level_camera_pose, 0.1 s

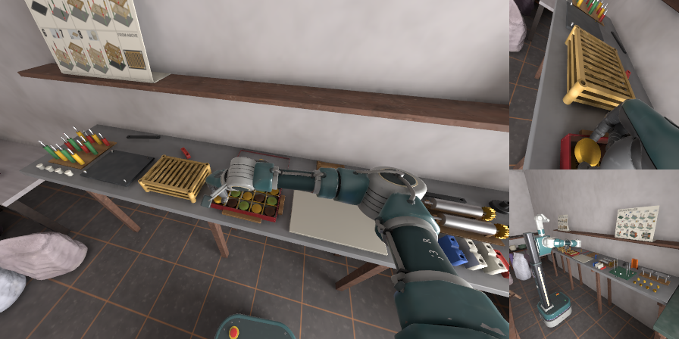R -127 501 352, -5 100 4, -74 -7 67, 17, tips 15 25 124, 15 68 126, 6 44 67, -10 42 59, -21 40 54. Base. Head 9 46. Camera 542, 0 72 70, 100 0 0
R468625338495600504426493567017t500500500i500500500m500500500r500500500l500500500 B500500500 E500500

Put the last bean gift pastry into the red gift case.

Rt500499500i500501500r500500501l499500500
